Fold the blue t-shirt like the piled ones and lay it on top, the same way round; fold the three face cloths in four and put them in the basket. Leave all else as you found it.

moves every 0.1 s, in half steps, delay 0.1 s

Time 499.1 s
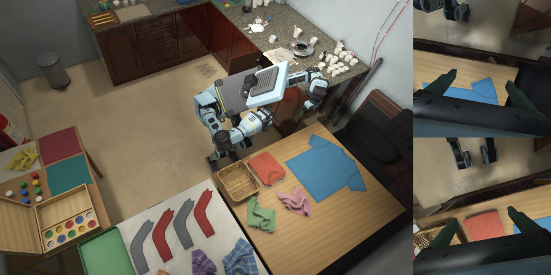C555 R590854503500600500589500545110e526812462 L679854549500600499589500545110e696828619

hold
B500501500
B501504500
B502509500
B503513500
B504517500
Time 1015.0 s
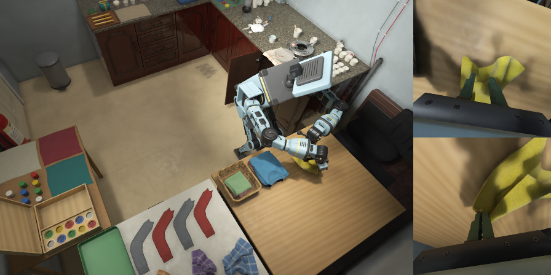C555 R686879452531595500484505599004e598831482 L667882488499600497585502553030e723833543

L503522497488478502500
L503528497488478502500
L502534499489478504500
L502538499489480504500
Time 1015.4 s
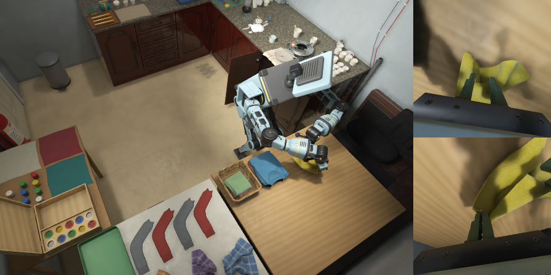C555 R686879452531595500484505599004e598831482 L668887487499599488575509566030e726836544

L500540500492484501500
L500536500494490500500
L500522500496496501500
hold
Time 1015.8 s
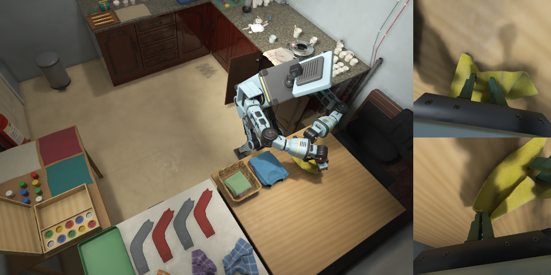C555 R686879452531595500484505599004e598831482 L668895487499598483567513573030e729841545

hold
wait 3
L500502500
L500504500
hold
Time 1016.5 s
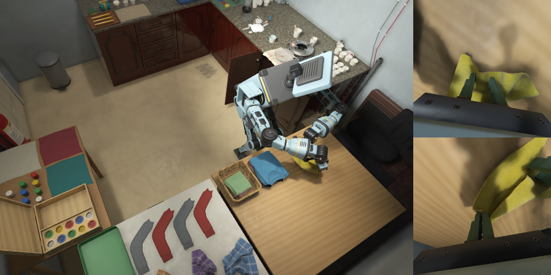C555 R686879452531595500484505599004e598831482 L668895487498598482567514573030e729842546

L499504498
L499506498
hold
L500504500
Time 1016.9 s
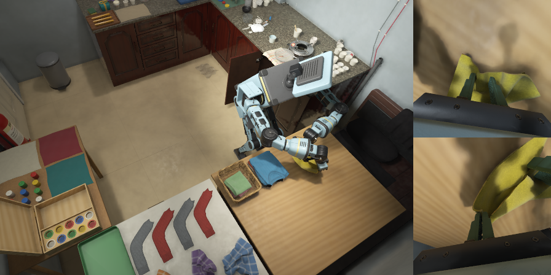C555 R686879452531595500484505599004e598831482 L668896487498598483567514573030e729842546

L500504500
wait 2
L500504500
L499504504
L498504511500498500500
L497504516
L496506518
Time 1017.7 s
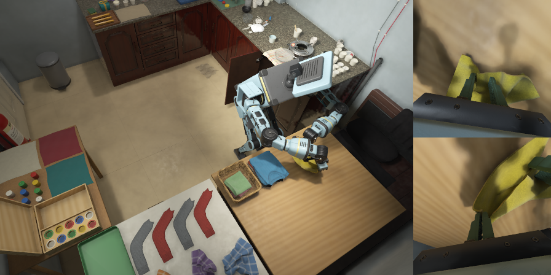C555 R686879452531595500484505599004e598831482 L668896488499598482567514573030e729842546

L496506518503500501500
L497506520
L497506520503500501500
L497506520504500501500
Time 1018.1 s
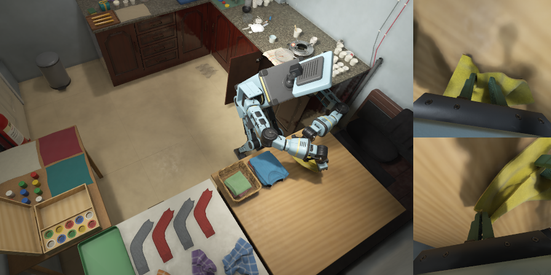C555 R686879452531595500484505599004e598831482 L667896491498599483567514573030e730843547

L495506517
L496506512
L499506509
hold
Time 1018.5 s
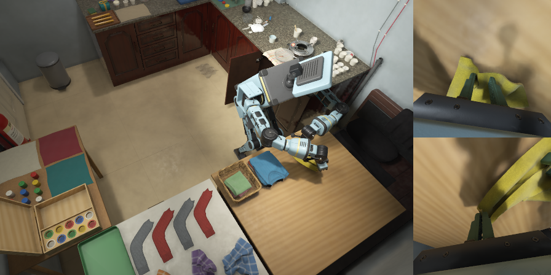C555 R686879452531595500484505599004e599831482 L666896494499599484567513573030e731843547

hold
hold
L499506503501500502500
hold
L499504503498502507500
